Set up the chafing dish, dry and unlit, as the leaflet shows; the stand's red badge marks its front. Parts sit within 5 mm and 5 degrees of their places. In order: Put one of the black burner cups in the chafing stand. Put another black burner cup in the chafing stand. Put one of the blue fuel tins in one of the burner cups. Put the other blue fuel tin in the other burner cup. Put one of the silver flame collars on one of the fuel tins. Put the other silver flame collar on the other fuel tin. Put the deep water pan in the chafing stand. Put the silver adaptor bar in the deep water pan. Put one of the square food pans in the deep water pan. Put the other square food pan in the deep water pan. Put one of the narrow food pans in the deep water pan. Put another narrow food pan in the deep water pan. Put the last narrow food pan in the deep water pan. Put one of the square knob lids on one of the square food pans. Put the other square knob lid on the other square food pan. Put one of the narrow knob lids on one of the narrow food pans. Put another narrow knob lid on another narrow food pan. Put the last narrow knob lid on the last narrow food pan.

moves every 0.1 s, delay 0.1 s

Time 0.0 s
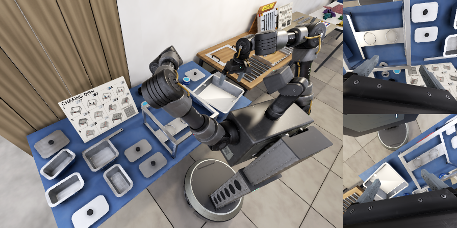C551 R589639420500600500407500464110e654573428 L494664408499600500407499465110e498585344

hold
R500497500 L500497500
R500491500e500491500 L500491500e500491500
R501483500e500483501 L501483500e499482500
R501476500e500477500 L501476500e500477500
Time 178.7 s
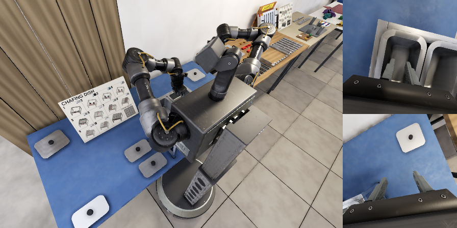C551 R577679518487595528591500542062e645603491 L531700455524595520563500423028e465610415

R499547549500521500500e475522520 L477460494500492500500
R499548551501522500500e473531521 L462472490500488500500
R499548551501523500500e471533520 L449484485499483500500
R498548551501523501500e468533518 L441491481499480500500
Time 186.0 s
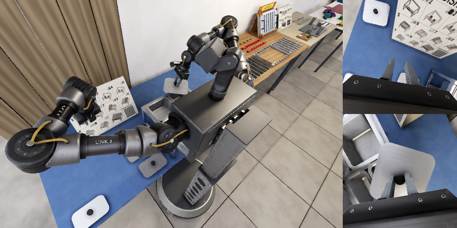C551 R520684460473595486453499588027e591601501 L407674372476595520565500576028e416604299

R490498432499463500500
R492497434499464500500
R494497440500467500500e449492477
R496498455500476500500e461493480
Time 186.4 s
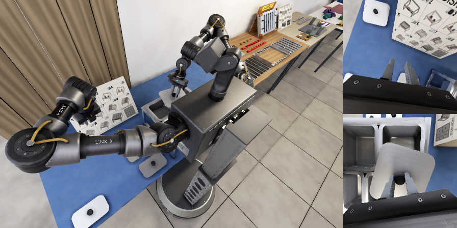C551 R517683433483595474415500553027e570598496 L407674372476595520565500576028e416604299

R498499470499484500500e474496485
R500499485499492500500e488499493
hold
hold
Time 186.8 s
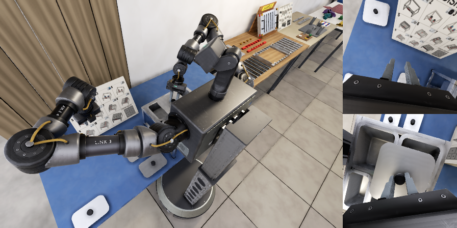C551 R516683421489595471406500535027e558596489 L407674372476595520565500576028e416604299

hold
hold
R487501498
R474504497
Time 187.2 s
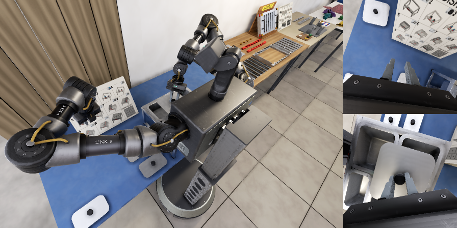C551 R516683422489595471406500535027e558596489 L407674372476595520565500576028e416604299

R464510496
R462516495
R472520497
R487521499
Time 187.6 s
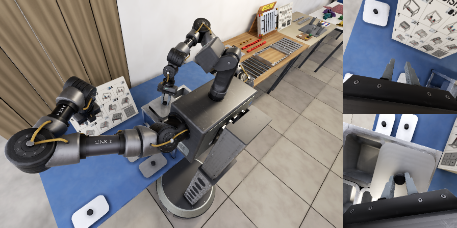C551 R501688420490595471406500535027e549601485 L407674372476595520565500576028e416604299

R498516500
R501511500
R501506500
hold
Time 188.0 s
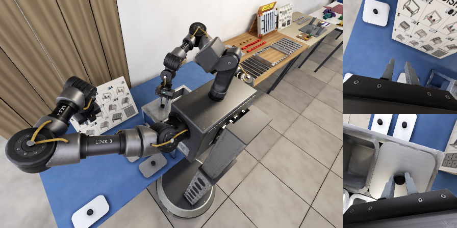C551 R500694420489595471406500535027e544606484 L407673372476595520565500576028e416604299

hold
R500501500500500499521
R500500500
hold
